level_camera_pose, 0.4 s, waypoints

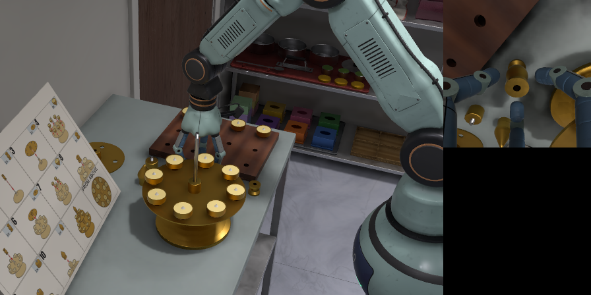R 1 841 1162, 0 100 0, -14 0 -99, 46, tips 0 -31 146, 27 16 146, -27 15 146. Base. Camera 901, 3 57 82, 100 -6 0
R500710541500600500486500401046t500500500i500500500m500500500 B500500500

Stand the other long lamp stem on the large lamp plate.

R500713541500600500486500401033t500507500i494497500m506497500
